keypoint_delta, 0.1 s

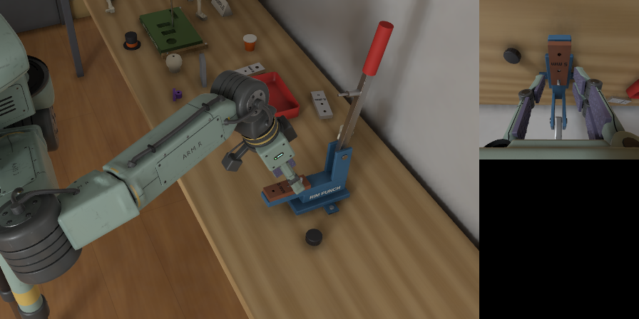R 104 838 786, 39 91 18, -42 0 91, 45. Base. Camera 927, 1 71 70, 100 -1 0

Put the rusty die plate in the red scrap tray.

R501511500500500500500500500
